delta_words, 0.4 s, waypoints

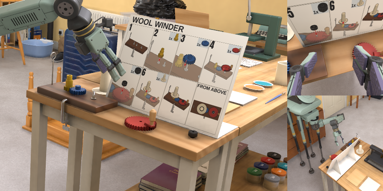R -67 327 1287, 49 80 35, 63 -4 -78, 68. Base. Camera 467, 3 29 96, 99 -10 0

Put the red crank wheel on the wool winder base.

R right 104 down 19 near 105 tipaway 9 cw 18 tipright 12 B500500500
